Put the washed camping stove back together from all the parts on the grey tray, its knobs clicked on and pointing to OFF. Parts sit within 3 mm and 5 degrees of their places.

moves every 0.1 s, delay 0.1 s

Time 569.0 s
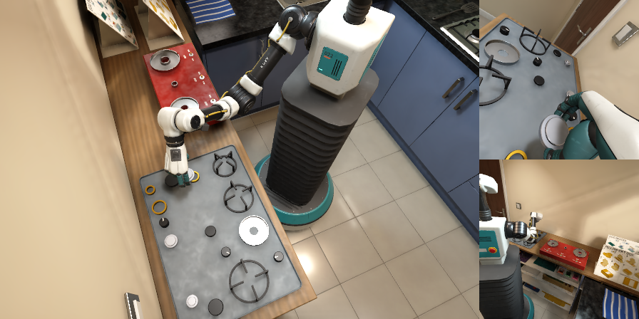C562 R444733367500600500504500400050t515514624i523579625m506578625r490543556l478542551e498715435

B479454435
B480455435
B480455436
B481456438
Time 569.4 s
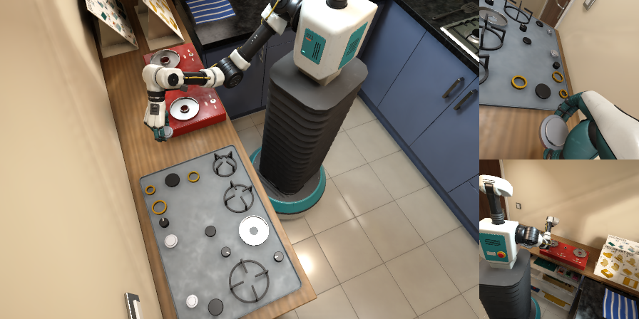C562 R420733415500600500484500401050t515513624i523578625m506577625r490543556l478542551e486715470

B482458441
B483460443
B484462446
B484464449
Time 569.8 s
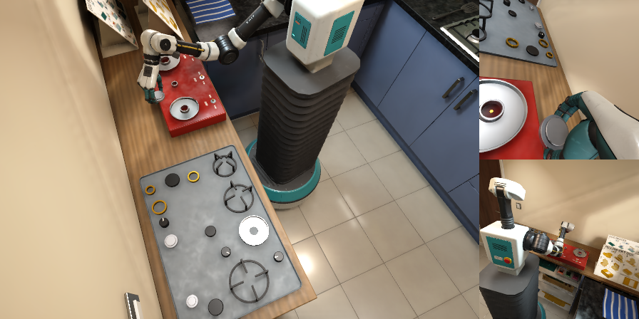C562 R408733461500600500467500405050t515513624i523578625m506577625r490543556l478542551e482715505

B486466453
B487470458
B489474463
B490477467
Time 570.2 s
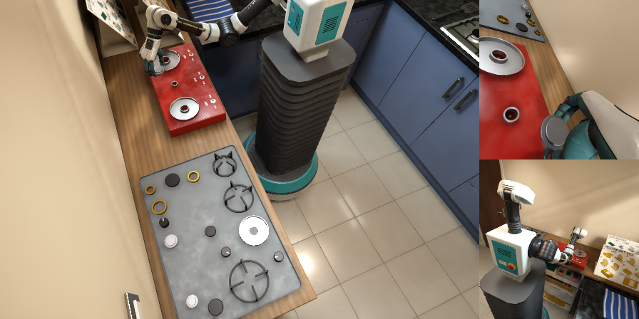C562 R403733498500600500455500411050t515513624i523578625m506577625r490543556l478542551e483715532

B493480472
B494484478
B496488484
B497493490
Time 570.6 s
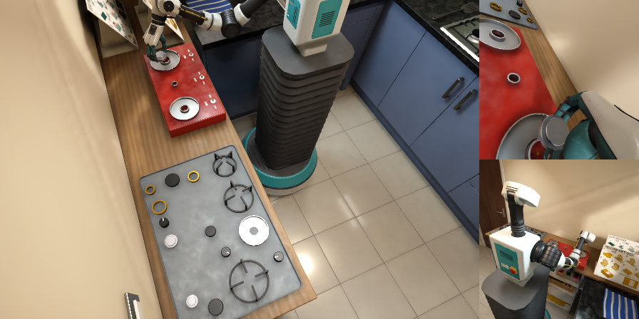C562 R403733519500600500448500415050t515513624i523578625m506577625r490543556l478542551e486715548

B499497495
Rt501519497i499491499
hold
hold
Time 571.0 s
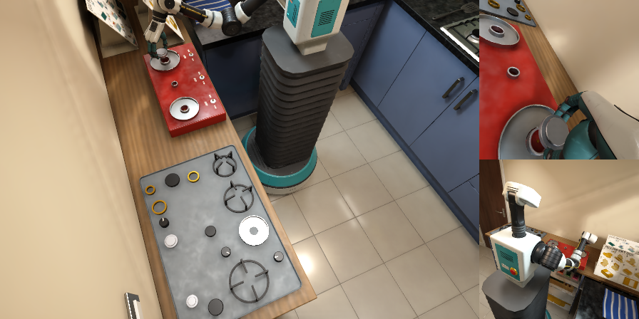C562 R403733522500600500447500415050t515513624i523579625m506577625r490543556l478542551e487715552

hold
hold
hold
hold
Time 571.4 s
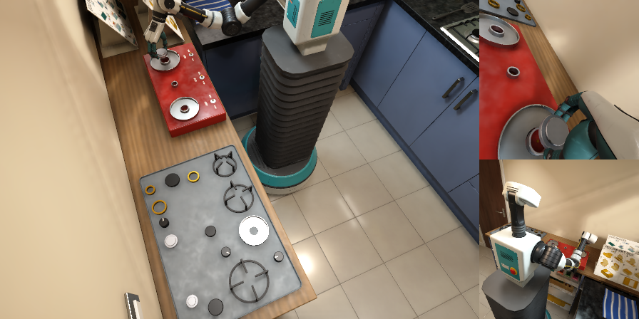C562 R403733523500600500447500415050t515513624i523579625m506577625r490543556l478542551e486715552

hold
R505501501
R507504503500501500500
R506505503
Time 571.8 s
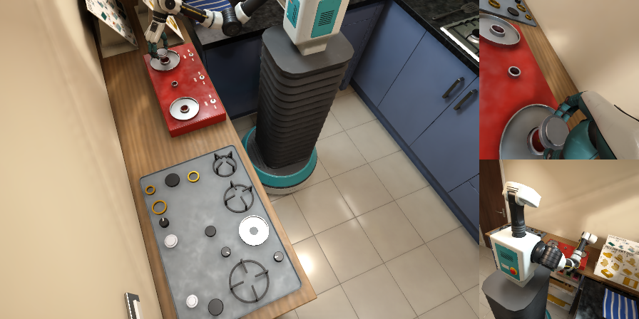C562 R404734523500600500447500415050t515513624i523579625m506577625r490543556l478542551e487716553

R504504501
R502502499
Rt500519497
hold
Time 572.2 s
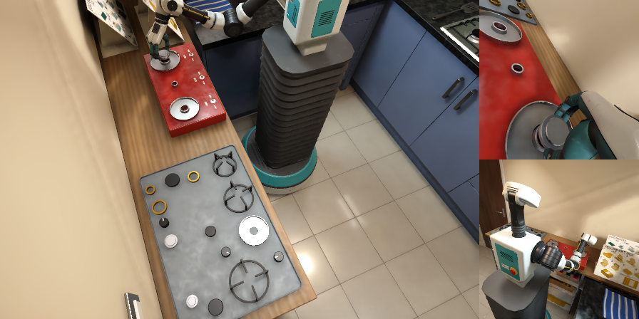C562 R405736524500600500446500416050t515513624i523579625m506577625r490543556l478542551e489718554

hold
R501502501
R501506502
R501507501
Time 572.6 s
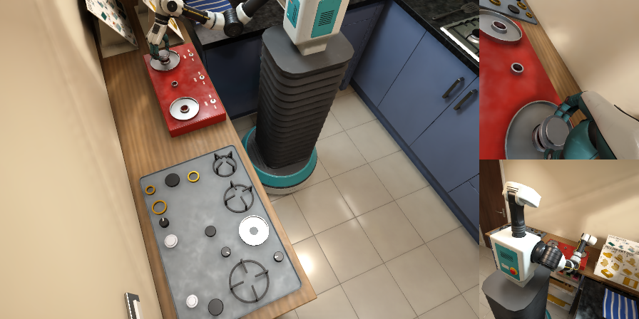C562 R405737524500600500446500416050t514514624i523579625m506577625r490543556l478542551e489718554

R501505500
R501504499
R502504499
R502503499
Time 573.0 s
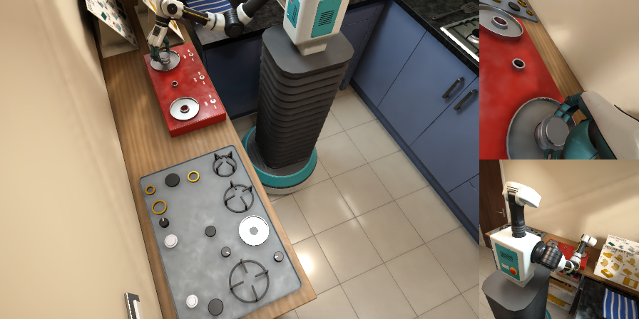C562 R405740524500600500446500416050t514514624i523579625m506577625r490543556l478542551e490718554

R502503499
R501503499
R501503500
hold
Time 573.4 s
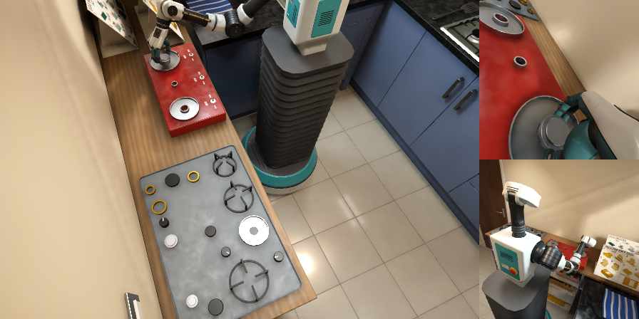C562 R405742524500600500446500416050t514514624i523579625m506577625r490543556l478542551e490719554

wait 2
Rt501509499i500495499m500496499
Rt500501500i500499500m500499500
Rt500498500i500502500m500502500
Rt500496500i500504500m500504500
R501499499t500495500i500506500m500507500r500499502l500499501
Rt501496500m500506500r500500504l501498505
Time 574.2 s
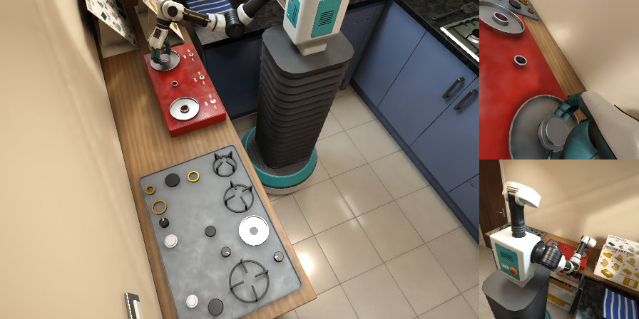C562 R405742524500600500446500416056t514510624i523582625m506581625r490543556l478542551e490719554

Rt501499500i500502500r500499504l500499503
R502498499m500501500r500497504l501498505
R502492499r500498504l500500503
R502481499r500499505
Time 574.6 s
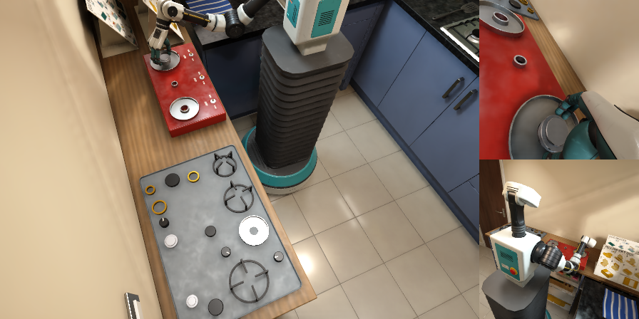C562 R405743524500600500446500416062t515508624i523585625m506586625r490540561l478540556e490719554

R505473499497498502500t500513500i500488500m500488500r500500504l500499503
R511474498492494505500
R516481497488491507500t500512500i500488500m500488500l501499502
R517488497487491507500t500510500i500488500m500488500
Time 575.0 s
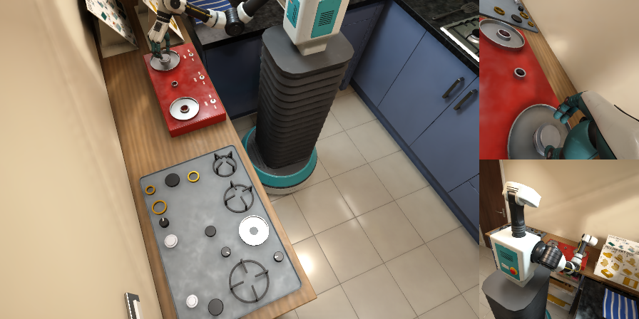C562 R407733523495600492451491413041t515519624i523575625m506575625r490540566l478539559e490719558

R515493497488492506500t500509500i500490500m500493500
R512496497490493504500t500508500i500495500m500494500
R508497497493495502500t500503500i500498500m500497500
R504498498497498501500i500498500
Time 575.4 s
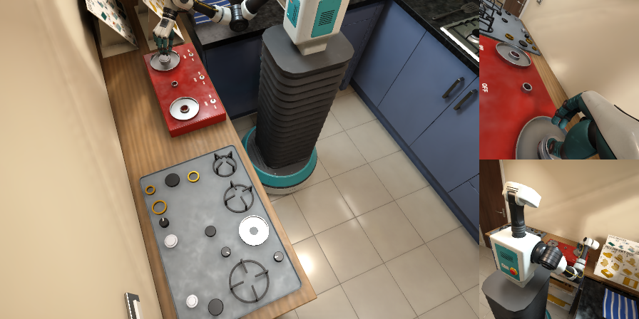C562 R413731522490597476462474411021t515529624i523564625m506565626r490540566l479539560e495722569

Rt501506498i500495499m500496498r500500499l500500499
Rt500503499i500498499m500498499r500500499l500500499
Rt500500501i500501500m500500501r499500500l500500501
Rt499498501m500501501r500500501l500500501
hold
B501504505
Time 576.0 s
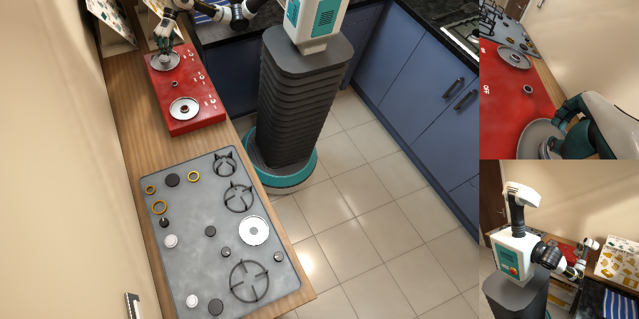C562 R413731522489596474463472411017t515531625i524563625m506563626r490540566l479539560e496722570

B502511515
B503520527
R502498494 B504528538
B506536547
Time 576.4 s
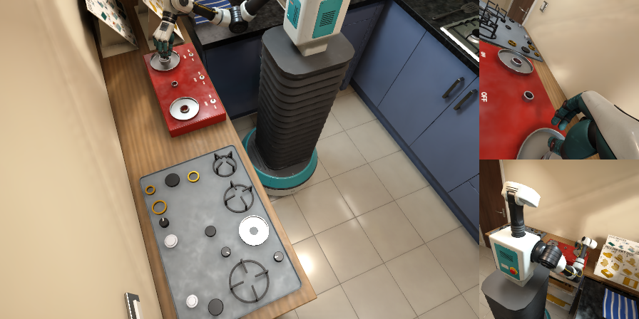C562 R413731512490596473467472410017t515531624i524563625m506563625r490540566l479539560e495722563

B507543555
B507549564
B506552570
B507556575
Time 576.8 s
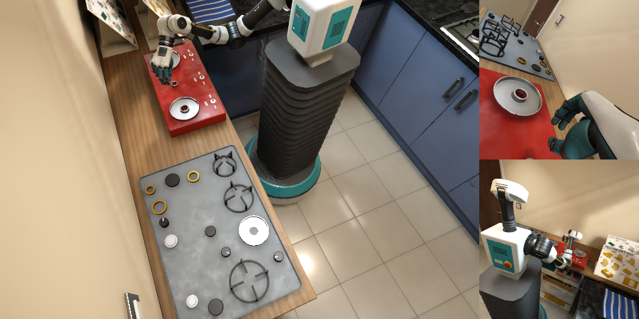C562 R419731469495596473482472406017t515531624i524563625m506563625r490540566l479539560e491723533

B507559578
B507561580
B507560580
B507559579
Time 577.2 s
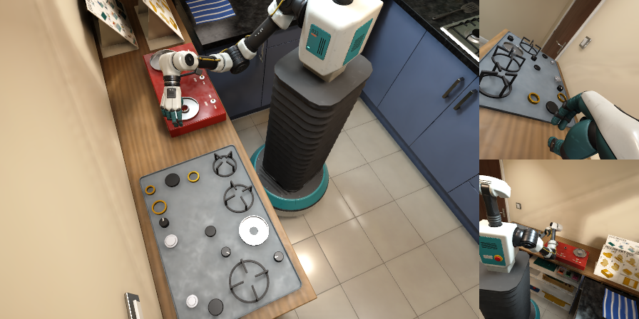C562 R440731413501596472504472404017t515531624i524563625m506563625r490540566l479539560e495723492

B507557576
B507554572
B506549565
B506544558
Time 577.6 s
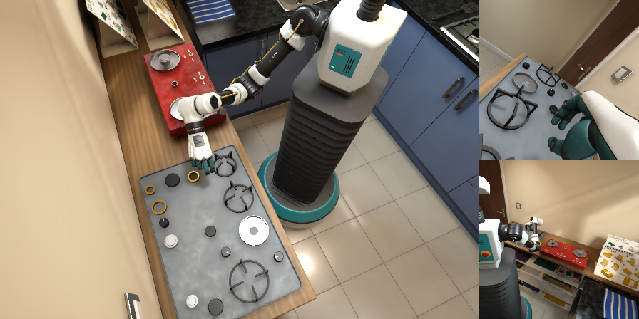C562 R472731363507596473525472407017t515531624i524563625m506563625r490540566l479539560e507722453

B505538550
B505530541
B504522530
B503514520
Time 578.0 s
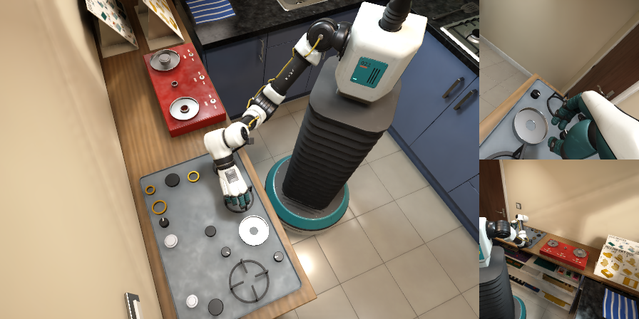C562 R500731334511596475539473412017t515531624i524563625m506563625r490540566l479539560e520722429

B501506509
hold
hold
R497504502500496500500 B500500500
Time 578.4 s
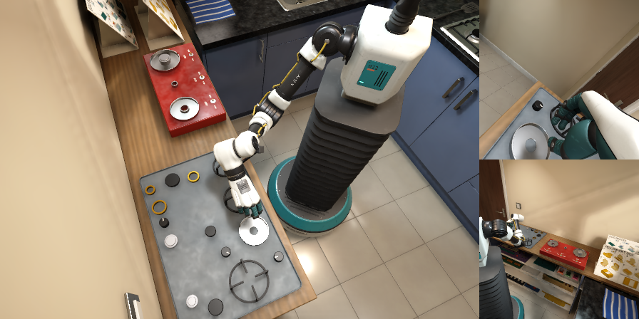C562 R507731328512596475543472414017t515531624i524563625m506563625r490540566l479539560e524722423

R494510501500491500500
R488519502500486500500
R484526503500484501500
R486533504500488500500
